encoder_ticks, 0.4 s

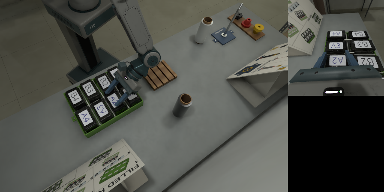R joints 23 53 14 102 101 -67 151, 512 -286 106, -20 -78 -59, -97 24 2, 60. Torso joints 562. Camera 792 -460 741, -26 37 -89, 78 62 3
2311,2651,2205,3210,3202,1283,3764,60,562

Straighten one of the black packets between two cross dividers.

2323,2598,2188,3326,3029,1400,3773,60,563
